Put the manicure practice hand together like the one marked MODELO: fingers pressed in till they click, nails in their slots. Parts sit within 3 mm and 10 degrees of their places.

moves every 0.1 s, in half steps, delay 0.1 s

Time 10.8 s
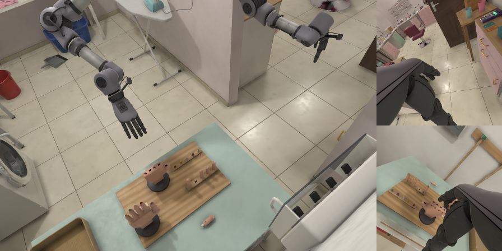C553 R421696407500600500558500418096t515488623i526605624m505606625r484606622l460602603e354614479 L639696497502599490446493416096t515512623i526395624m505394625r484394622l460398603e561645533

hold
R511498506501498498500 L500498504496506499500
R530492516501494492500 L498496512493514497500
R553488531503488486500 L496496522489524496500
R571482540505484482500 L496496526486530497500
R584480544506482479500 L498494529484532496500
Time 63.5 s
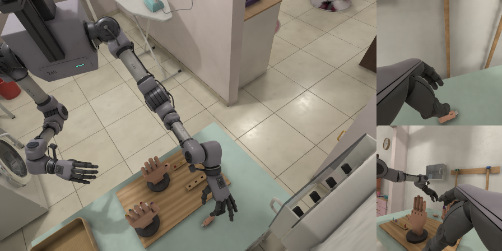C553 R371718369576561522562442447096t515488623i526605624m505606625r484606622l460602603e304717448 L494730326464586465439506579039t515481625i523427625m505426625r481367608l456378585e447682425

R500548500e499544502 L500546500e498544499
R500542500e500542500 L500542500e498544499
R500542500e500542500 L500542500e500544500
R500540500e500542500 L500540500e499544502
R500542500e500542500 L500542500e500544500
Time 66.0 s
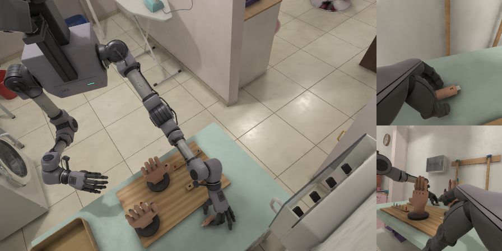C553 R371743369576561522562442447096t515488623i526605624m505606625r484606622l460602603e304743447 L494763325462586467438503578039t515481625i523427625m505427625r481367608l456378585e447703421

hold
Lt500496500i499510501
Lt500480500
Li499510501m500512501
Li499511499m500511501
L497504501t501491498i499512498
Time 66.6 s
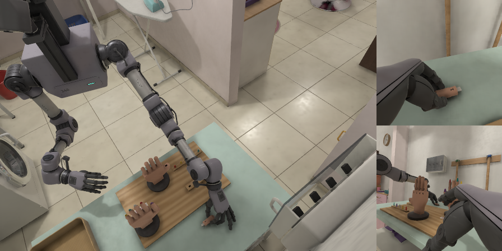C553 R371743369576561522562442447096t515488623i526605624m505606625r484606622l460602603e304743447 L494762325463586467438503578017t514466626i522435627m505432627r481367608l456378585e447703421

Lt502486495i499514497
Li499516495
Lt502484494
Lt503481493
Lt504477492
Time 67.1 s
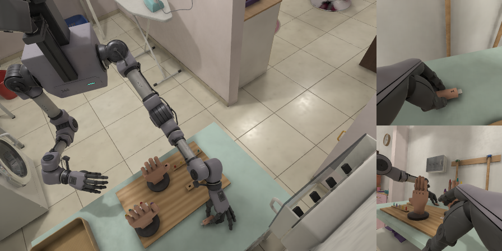C553 R371743369576561522562442447096t515488623i526605624m505606625r484606622l460602603e304743447 L495762325463586466438504578015t513467625i522439627m505434627r481367608l456378585e447703421

hold
hold
R499498502 L497502503
R499488502e500488500 L497492503e500486500
R500474500e500472500 L497478501e499468497
R501458498e500460500 L499458497t503494499e500460500
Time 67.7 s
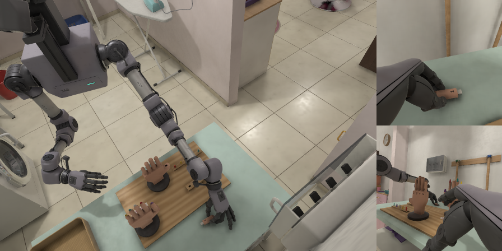C553 R371742369576561522562442447096t515488623i526605624m505606625r484606622l460602603e304742448 L494762326462587467438503578014t513465625i522438627m505433628r481367608l456378585e447702421

R501450498e501458498 L501448498t505487497e500466506
R500448500e501458498 L499448502t507480493e500464504
R499454502e500458500 L499454502t507476493m500505500e499460502
R500458500e500458500 L500458500t507474492m500507500e500456500
R500460500e500458500 L500458500t506472490m500508499e501456498
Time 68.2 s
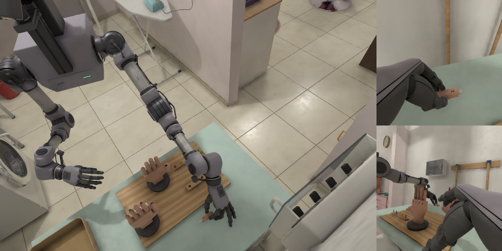C553 R371729369576561522562442447096t515488623i526605624m505606625r484606622l460602603e305731447 L494749326462587467438503578014t515467626i522439627m505435628r481367608l456378585e447692422

R500458500e500458500 L500458500e500458500
R500456500e500458500 L500454500e500456500
R500458500e500458500 L500458500e501456498
R500460500e500458500 L500460500e501456498
R500458500e500456500 L500458500e499454497
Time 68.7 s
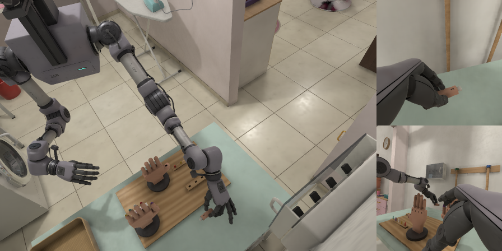C553 R371718369576561522562442447096t515488623i526605624m505606625r484606622l460602603e305719447 L494738325462587467438503578013t517465626i522437628m505436629r481367608l456378585e447680422

R500466500e497456501 L500464500e500450496
R500478500e497466501 L498478499e501456492
L498492499
hold
hold
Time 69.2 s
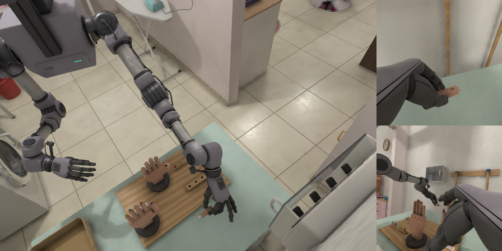C553 R371711369576561522562442447096t515488623i526605624m505606625r484606622l460602603e304710448 L494730325462586467438503578013t517465626i522437628m505436629r481367608l456378585e447670421

hold
L502500505500502489500
L499502513497506480500
L495504519495508473500
L497504520495508468500
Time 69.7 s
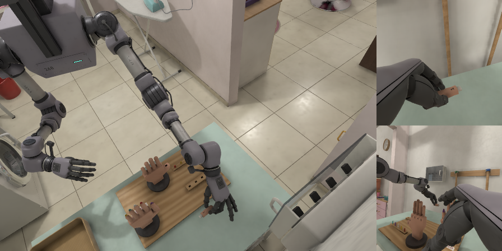C553 R371711369576561522562442447096t515488623i526605624m505606625r484606622l460602603e304710448 L494731327468589467440508580013t517465626i522437628m505436629r481367608l456378585e445676425

L499502521494508466500
L498504523494508466500
L498506523494508464500
L497506525496508464500
L497504525498508465500
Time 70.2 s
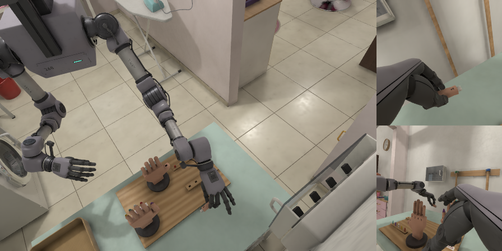C553 R371711369576561522562442447096t515488623i526605624m505606625r484606622l460602603e304710448 L495732332495593464452529583013t517465626i522437628m505436629r481367608l456378585e441689437

L498506527499506463500
L499508530501506464500
L499508530503506465500
L498508527504506467500
L498508527504508467500
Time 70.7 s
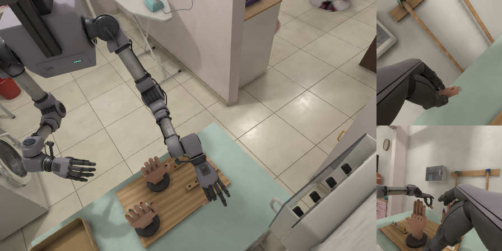C553 R371711369576561522562442447096t515488623i526605624m505606625r484606622l460602603e304710448 L496733340524590463470543585013t518465626i522437628m505436629r481367608l456378585e436698447

L499508530505508465500
L501510532505508465500
L502512539499510468500
L503512548492514471500
L506514558486520475500
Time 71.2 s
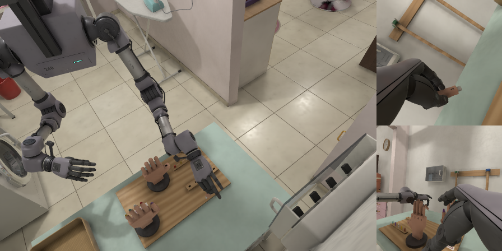C553 R371711369576561522562442447096t515488623i526605624m505606625r484606622l460602603e304710448 L496735348548579463491547588013t518465626i522437628m505436629r481367608l456378585e432703458

L507516560484522479500
L508514552489518485500
L506510536493514491500e515496544
L503506525494512493500e519492539
L503508525494510493500e524488543
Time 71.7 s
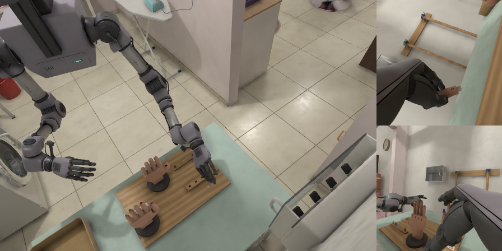C553 R371711369576561522562442447096t515488623i526605624m505606625r484606622l460602603e304710448 L498738361553566446514556582013t518465626i522437628m505436629r481367608l456378585e436704474

L505508526494510493500e509496522
L504506523498510489500e508492518
L502508522504512484500e510492519
L502508522508514479500e512494519
R500500500 L502506524509516476500e516492521
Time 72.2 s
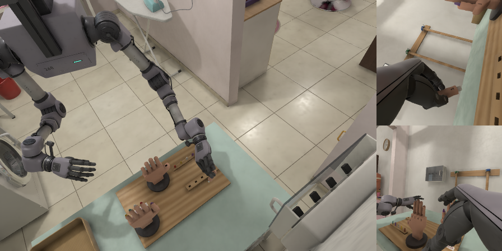C553 R371711369576561522562442447096t515488623i526605624m505606625r484606622l460602603e304710448 L499740368553559440527555579013t518465626i522437628m505436629r481367608l456378585e439703480

L502506524511518472500e516490521
L502506524511518470500e517490522
L502506524513518471500e517490522
L502506524514518473500e520488520
L504504523514520473500e523484519
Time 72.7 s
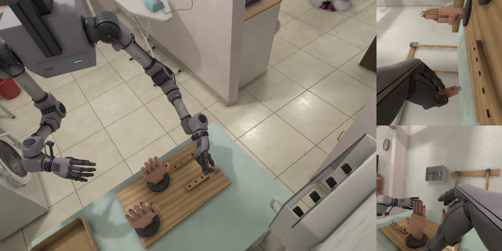C553 R371711369576561522562442447096t515488623i526605624m505606625r484606622l460602603e304711447 L499741374558551436552537577013t518465626i522437628m505436629r481367608l456378585e444700486

L505504526516520476500e525482520
L505506526517520477500e525482520
L503506525517520477500e525482518
L503508525515520478500e521482517
L503516520513516483500e512490507
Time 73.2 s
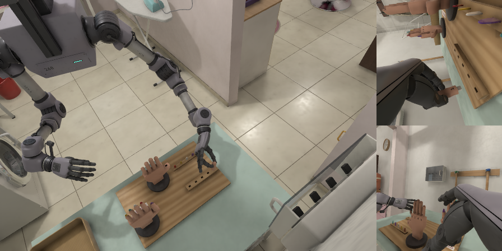C553 R371711369576561522562442447096t515488623i526605624m505606625r484606622l460602603e304711447 L500742381557547433571511569013t518465626i522437628m505436629r481367608l456378585e450696491

L502522511509510488500e503498497
L499516504e566440534
L500506500501502498500e565438537
Le567438538
Le567438538
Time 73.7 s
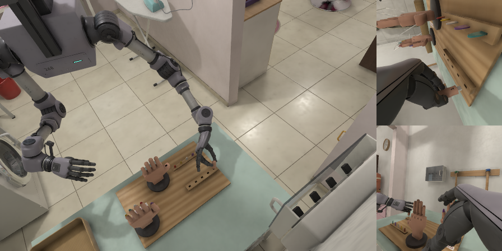C553 R371711369576561522562442447096t515488623i526605624m505606625r484606622l460602603e304710447 L501746383556546431577500563013t518465626i522437628m505436629r481367608l456378585e451695492

Le567438538
Le567438538
Le567438538
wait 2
L497510503498500499500
L496516505496498499500
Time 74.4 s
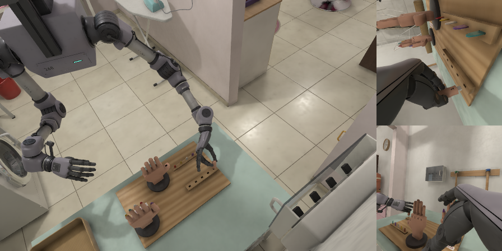C553 R371711369576561522562442447096t515488623i526605624m505606625r484606622l460602603e304710447 L501746384556546431578499563013t518465626i522437628m505436629r481367608l456378585e451695492

L496514505
L499506502
hold
hold
L499500497
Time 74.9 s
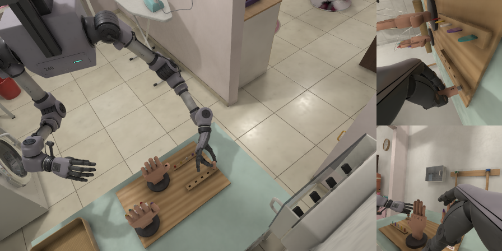C553 R371711369576561522562442447096t515488623i526605624m505606625r484606622l460602603e304710447 L500748384557545431577500564013t518465626i522437628m505436629r481367608l456378585e450696491

hold
hold
hold
L500504500
hold
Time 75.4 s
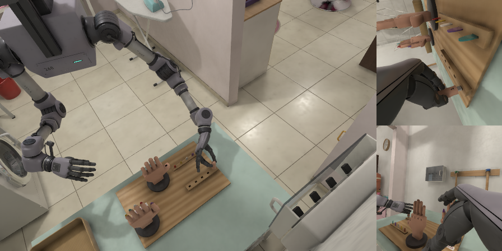C553 R371711369576561522562442447096t515488623i526605624m505606625r484606622l460602603e304710447 L500748384557545431577500564013t518465626i522437628m505436629r481367608l456378585e450696491

L500504500
L500502500
hold
hold
L500508500
L500516500
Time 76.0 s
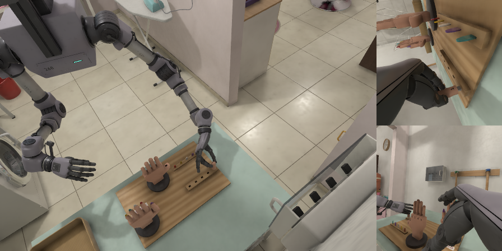C553 R371711369576561522562442447096t515488623i526605624m505606625r484606622l460602603e304710447 L500749384557545431577500564013t518465626i522437628m505436629r481367608l456378585e449696491

L500514500
hold
hold
Lt495508500i500496500m500494500
Lt493524498i501488500m500489500
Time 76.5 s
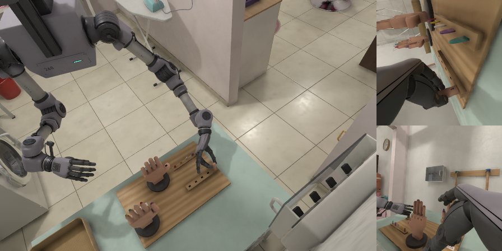C553 R371711369576561522562442447096t515488623i526605624m505606625r484606622l460602603e304710447 L500751384557545431577500564014t517465626i522437628m505435629r481367608l456378585e448697489

Lt495521497i501490500m500488499
Lt498521497i501490500m500494499
Lt502505500i500498499m500500498
Lt503497501i500500498m500502498
Lt502492501m500502498
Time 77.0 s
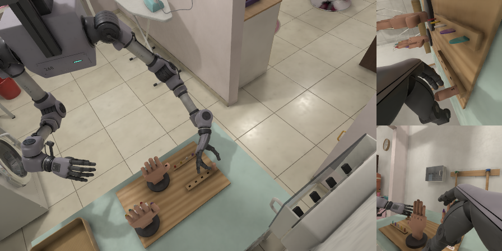C553 R371711369576561522562442447096t515488623i526605624m505606625r484606622l460602603e304710447 L500751384557545431577500564048t513489624i523426627m505425627r481367608l456378585e448697489

Lt501493500
Lt501496500m500500499
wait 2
Lt500499500
L500496500
L500476500
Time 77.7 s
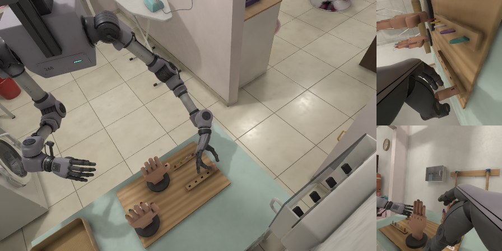C553 R371711369576561522562442447096t515488623i526605624m505606625r484606622l460602603e304710447 L500751384557545431577500564039t515481624i523426626m505426625r481367608l456378585e448697489

L500456500
L502450501493496508500
L502458501485490516500
L501474498481486523500
L501486498478484524500
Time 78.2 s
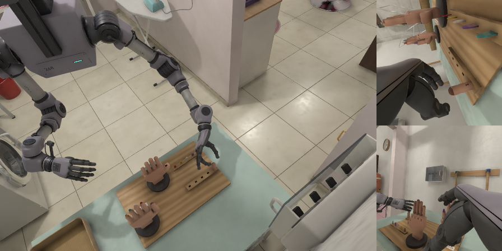C553 R371711369576561522562442447096t515488623i526605624m505606625r484606622l460602603e304710447 L501742384557545431575507566039t515480624i523426626m505426625r481367608l456378585e451694495

L503494499479482526500
L503496499481482527500
L503496499483482528500
L503496499487482529500
L500494500487482529500
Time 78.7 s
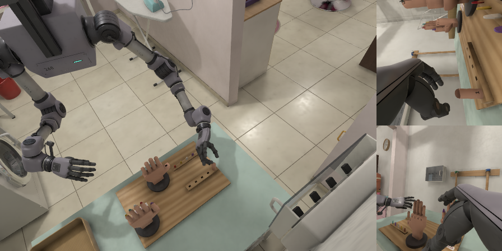C553 R371711369576561522562442447096t515488623i526605624m505606625r484606622l460602603e304710447 L501740384556547432558537573039t515480624i523426626m505426625r481367608l456378585e447697495

L503494499486482531500
L503496499488484532500
L503494499491486531500
L503494499493486529500
L503496497501486526500
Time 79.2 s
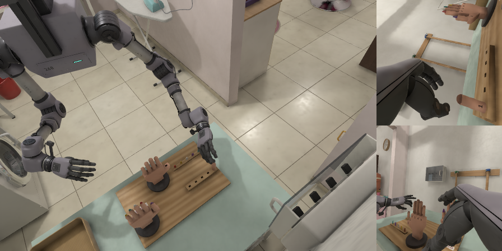C553 R371711369576561522562442447096t515488623i526605624m505606625r484606622l460602603e304710447 L502738384551555434532559574039t515480624i523426626m505426625r481367608l456378585e444698496

L503496497516490515500
L504494495529492507500
L504494495535492503500
L505496493534492506500
L504498495526492516500
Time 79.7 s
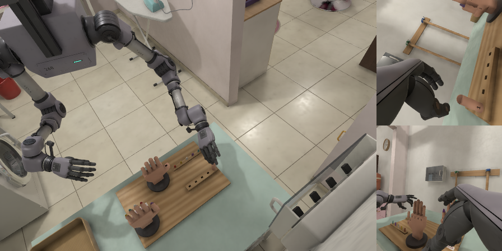C553 R371711369576561522562442447096t515488623i526605624m505606625r484606622l460602603e304710447 L502738383549571450517548586039t515480624i523426626m505426625r481367608l456378585e447697497

L505498498518492526500
L505500498509494533500
L507500498506494536500
L507502498506494536500
L507502498505496538500
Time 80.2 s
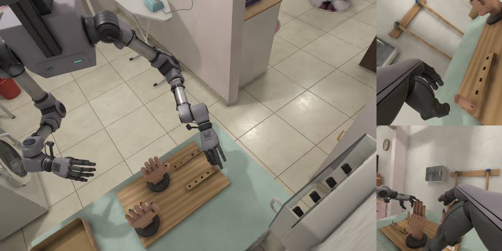C553 R371711369576561522562442447096t515488623i526605624m505606625r484606622l460602603e304710447 L503739383532588465501537593039t515480624i523426626m505426625r481367608l456378585e454693494

L506502500505496538500
L508502501506494536500
L507506498506494536500
L507506498503492537500
L507504498503492537500
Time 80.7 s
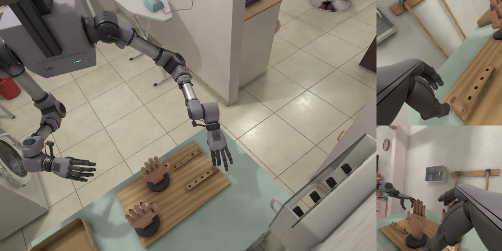C553 R371711369576561522562442447096t515488623i526605624m505606625r484606622l460602603e304710447 L504740383502595470485530594039t515480624i523426626m505426625r481367608l456378585e461687490

L506506500503492537500
L506506500501490537500
L506508500499488536500
L506508502500488534500
L504506500500488534500
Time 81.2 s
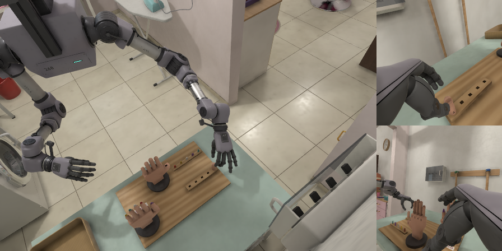C553 R371711369576561522562442447096t515488623i526605624m505606625r484606622l460602603e304710447 L504742383472591470468520592039t515480624i523426626m505426625r481367608l456378585e465684484

L504506500498486533500
L504508501498484533500
L503508503498484533500
L504510501498484533500
L502518501498484529500
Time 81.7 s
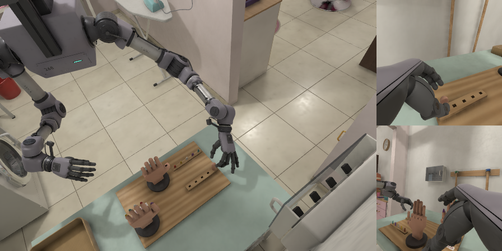C553 R371711369576561522562442447096t515488623i526605624m505606625r484606622l460602603e304710447 L504743383449578463451508587039t515480624i523426626m505426625r481367608l456378585e466683479

L498530499498488523500
L493538495499494515500
L492536493500498504500
L495524496
hold
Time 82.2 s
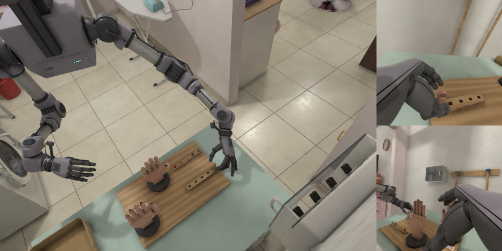C553 R371711369576561522562442447096t515488623i526605624m505606625r484606622l460602603e304710448 L503750382439567457443500582039t515480624i523426626m505426625r481367608l456378585e464684471

hold
hold
Lt500496500i499507500m500508500
Lt500481500i499509501m500510502
Li499509501m500510502
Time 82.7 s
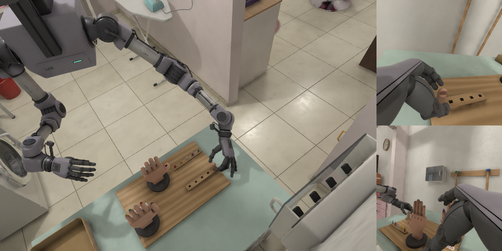C553 R371711369576561522562442447096t515488623i526605624m505606625r484606622l460602603e304710447 L503751382439567458443500582036t515479624i523428626m505428625r481367608l456378585e464684471

Li499510500m500512499
Lt500492499i499511499m500514497
Lt501483496i499511499m500515496
Lt503475492i499512498m500516495
Lt503472491i499514496m500516493
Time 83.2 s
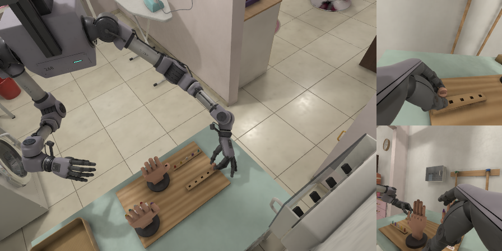C553 R371711369576561522562442447096t515488623i526605624m505606625r484606622l460602603e304710447 L503751382439567458443500582015t514469626i522439627m505440628r481367608l456378585e464684471

Lt503472490i499512496m500517492
Lt502470490
hold
hold
L498480499
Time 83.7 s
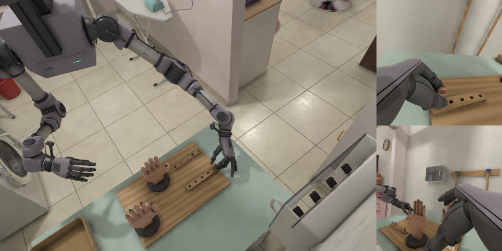C553 R371711369576561522562442447096t515488623i526605624m505606625r484606622l460602603e304710447 L503751382439567458443500582013t514468626i521441627m505439628r481367608l456378585e464684471

L490460498
L461454496
L427460494500500500500
L405462492501500498500
L398460492
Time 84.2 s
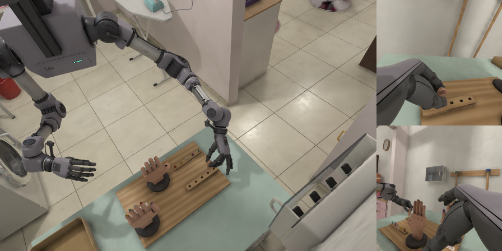C553 R371711369576561522562442447096t515488623i526605624m505606625r484606622l460602603e304710447 L495743381440568458443500582013t513468626i522440627m505439628r481367608l456378585e464685484

L397458489500500500500
L402460488500500500500
L402462488500500500500
L399462490500500500500
L405466492501500498500
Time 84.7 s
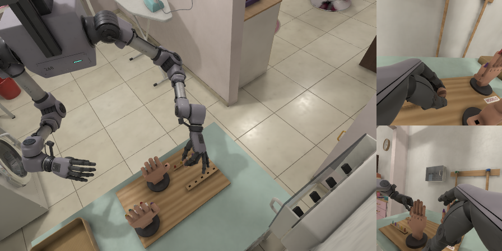C553 R371711369576561522562442447096t515488623i526605624m505606625r484606622l460602603e304710447 L468732379441569458442500582013t513468626i522440627m505439628r481367608l456378585e455691496

L413470493
L435490503
L459508512
L482512513
hold
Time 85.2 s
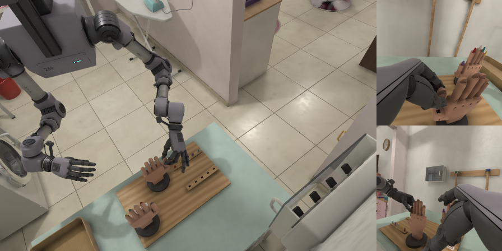C553 R371711369576561522562442447096t515488623i526605624m505606625r484606622l460602603e304710447 L449727379442570459442500581013t513468626i522440627m505439628r481367608l456378585e441699499

hold
hold
L500500500501502496500
L498500499503504493500
L498500499504506491500
